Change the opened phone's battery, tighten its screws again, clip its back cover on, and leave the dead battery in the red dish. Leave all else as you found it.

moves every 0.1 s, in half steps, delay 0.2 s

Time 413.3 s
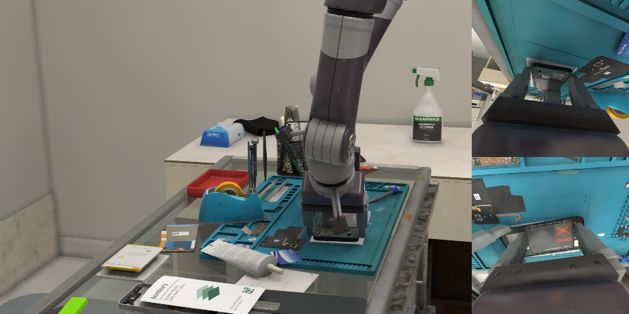C515 R539616579500600502520498598094e580505595 L538615560513581557402501521074e550502528

hold
hold
R508516517510502497500
R508514515508502497500
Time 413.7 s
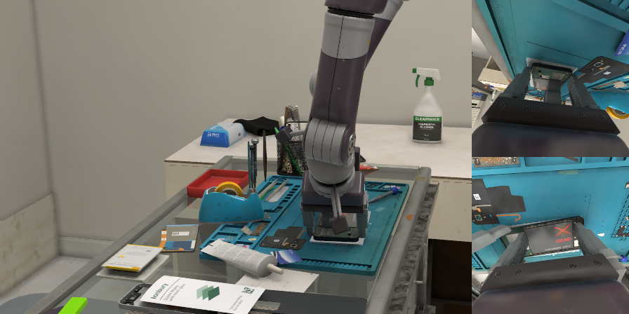C515 R539616579500600503520497598094e580505595 L538615560513581557402501521074e550502528

R509510513506502499500
R509506513
R507504511506500499500
R507502509504500498500
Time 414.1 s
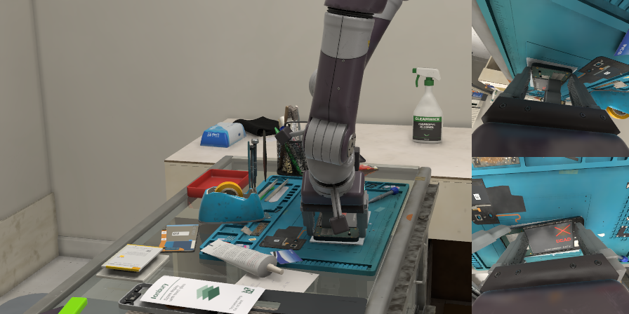C515 R539616579500600502520498598094e580505595 L538615560513581557402501521074e550502528

R507500509
hold
hold
hold
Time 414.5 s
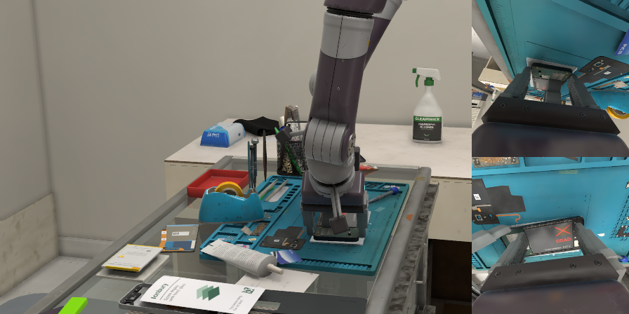C515 R539616579500600502520498598094e580505595 L538615560513581557402501521074e551501528

R505498509
hold
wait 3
R507498507
hold
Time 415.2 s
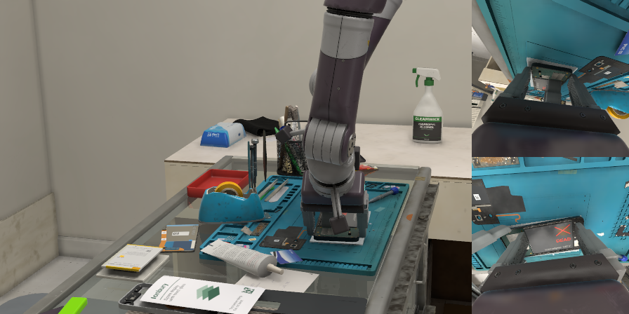C515 R539615579500600502520498598094e580505595 L539615560513581557402501521074e551501528

R505498507502500500500
hold
hold
R500494498502500504500
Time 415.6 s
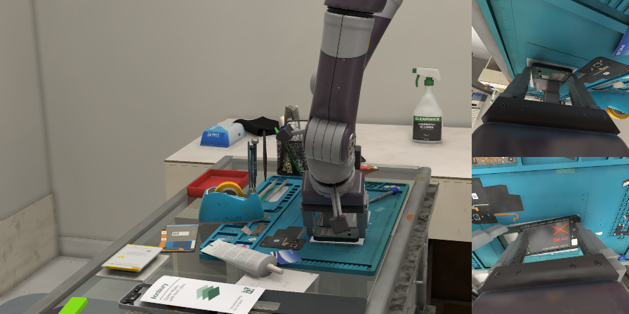C515 R540615580501600503520497598094e580504595 L538615559512582556402501521074e551501528

R500490498501500508500
R499490494504500517500
R499492492506500523500
R499494490503500524500
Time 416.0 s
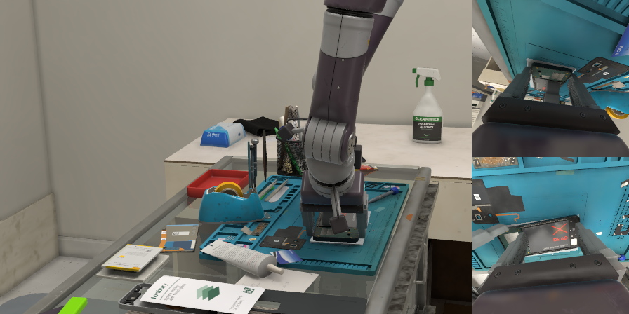C515 R539614579495600505521496598094e582502594 L538615559513582556402501521074e551501528

R499494492502498520500
R500498496503498514500
R502502498501500508500
hold
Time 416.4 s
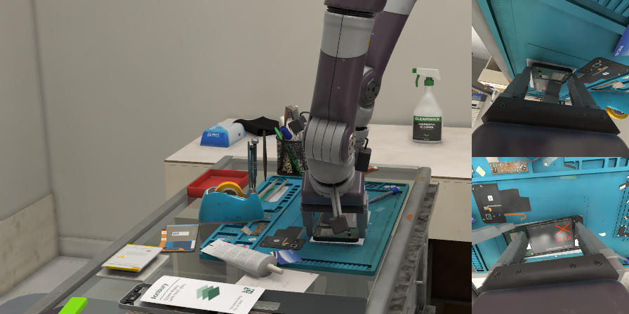C515 R538613578481598507520497598094e586500592 L538615559512582556402501521074e551501528

hold
R502498500
hold
hold
hold
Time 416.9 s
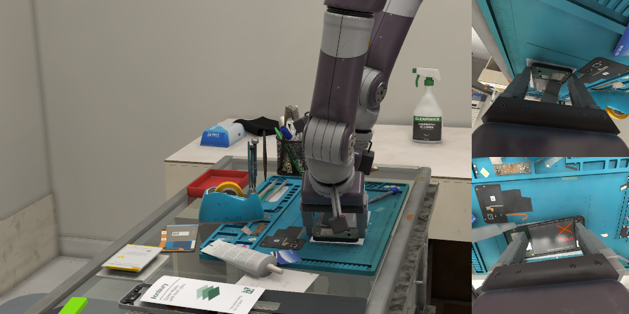C515 R538614577479598507521497598094e586501591 L538615559512582556402501521074e551501528

R502500504
R502502504
R502504504
R502504502
hold
R502502500
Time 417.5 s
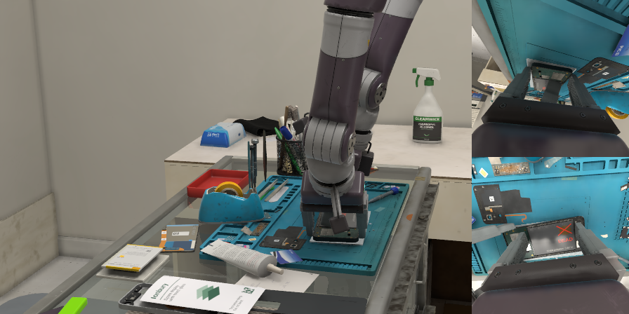C515 R538615578479598507521497598094e586502592 L538615559512582556402501521074e551501528

hold
hold
R504502502
R504504504502500502500
R503504506
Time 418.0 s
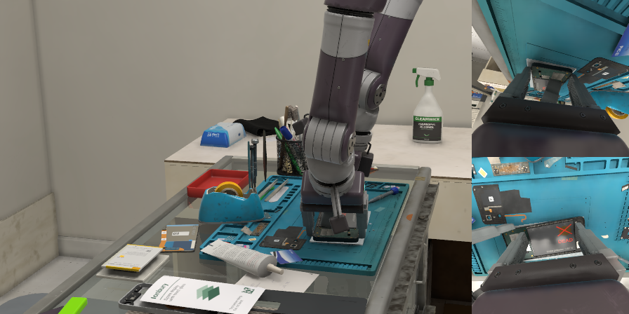C515 R538615578479598507521498598094e586502592 L538615559512582556402501521074e551501528

R505504509
R505504513
R505504513
R505504513
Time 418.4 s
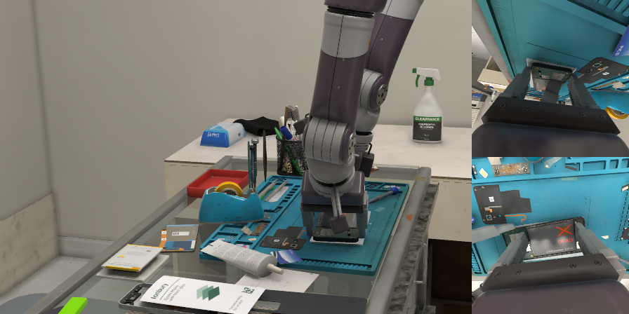C515 R538615578478597506520498598094e586502592 L538615559512582556402501521074e551501528

R505504511
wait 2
R507504509504500498500
R507502511
hold
R505502509506500499500
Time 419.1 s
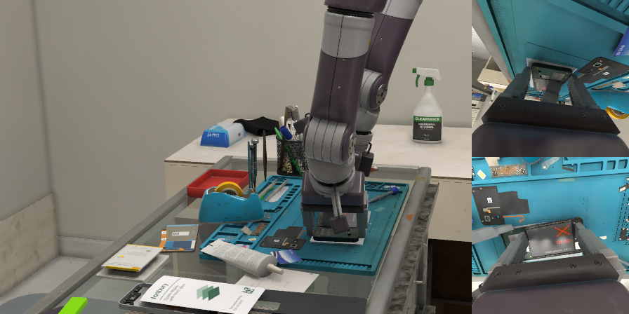C515 R538615579478597507521498598094e586501593 L538615559512582556402501521074e551501528

hold
R507502509
hold
hold
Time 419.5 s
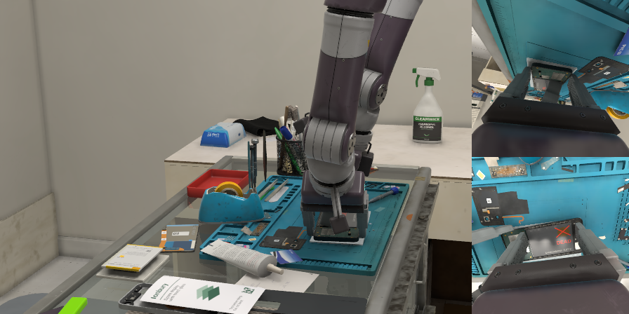C515 R538615579478597507521497598094e586501592 L538615560513581557402501521074e551501528

hold
R507500509
hold
R505498509
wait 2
R506500505
hold
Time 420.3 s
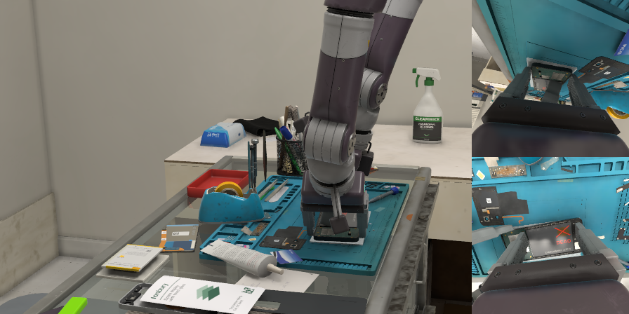C515 R538614580478597508521496598094e586501592 L538615559513582557402501521074e551501528

hold
R504488500498504500500
R506476501494512499466
R507476495486536499500
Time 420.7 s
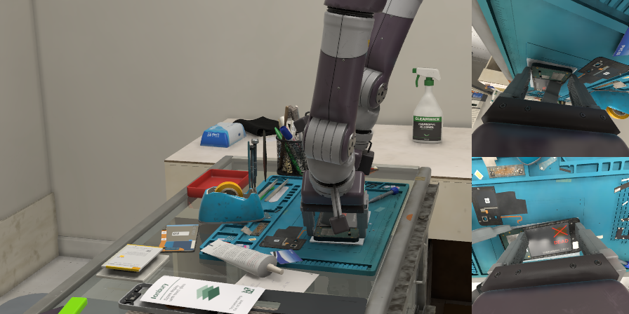C515 R539614580479597508522497598094e586500593 L538615559513582556402501521074e551501528

R511488489476558497500
R513494487470572497500
R513494487468578495500
R514494485469578493500
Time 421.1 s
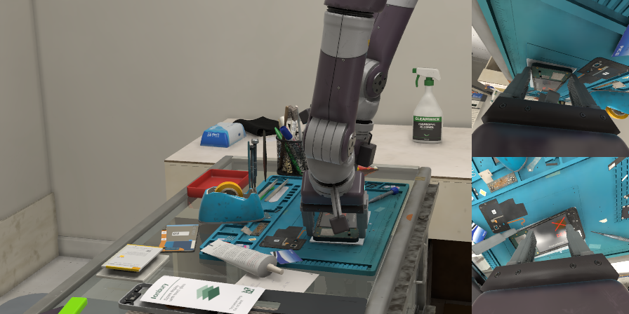C515 R540611578482598501556510582060e587497594 L538615559512582556402501521074e551501528

R516496486469576489500
R516496480467574487500
R517498474468568483500
R518500464466558480500
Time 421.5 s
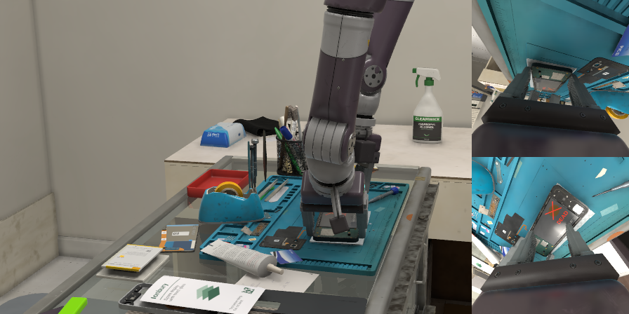C515 R543610574485598488591518536060e586495596 L538615559512582556402501521074e551501528

R517502456466546480500
R517502457468536481500
R514504463474528483500
R509508473483518488500
